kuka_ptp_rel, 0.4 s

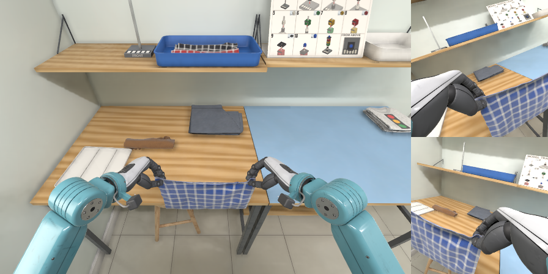R joints 2 22 -11 130 29 -64 34, 429 -132 1006, 17 53 -83, 98 1 20, 0, tips 16 41 122, 20 54 124, 4 53 123. L joints 3 20 -14 132 20 -70 35, 427 132 1006, 19 -43 -88, -98 0 -21, 0, tips 15 -43 123, 21 -54 125, 4 -53 124. Torso joints 400. Base. Head 0 43. Camera 123 0 1462, 73 0 -68, 0 -100 0

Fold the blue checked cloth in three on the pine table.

R: PTP_REL {A1 3.86, A2 -0.71, A3 -0.80, A4 -4.73, A5 0.72, A6 0.46, A7 -0.73}
L: PTP_REL {A1 3.91, A2 -0.65, A3 -0.40, A4 -4.89, A5 1.35, A6 0.39, A7 -0.85}
